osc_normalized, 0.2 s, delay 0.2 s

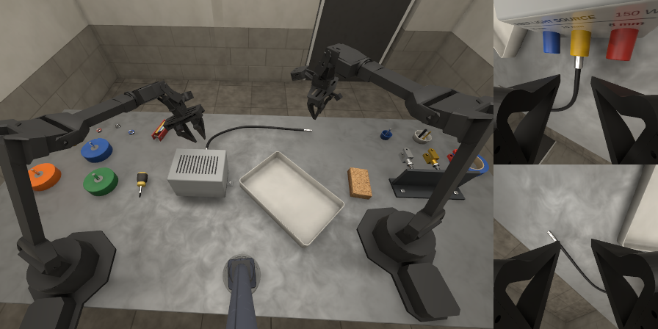R 464 -297 1026, -4 -2 -100, -76 65 1, 38. L 444 123 960, -18 -43 -88, 9 89 -45, 38. Camera -88 -6 1518, 58 -5 -81, -8 -100 0

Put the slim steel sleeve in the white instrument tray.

[0.140, -0.047, -0.214, 0.013, -0.009, 0.263, -0.10, -0.004, 0.028, 0.195, 0.102, -0.045, -0.024, -0.15]
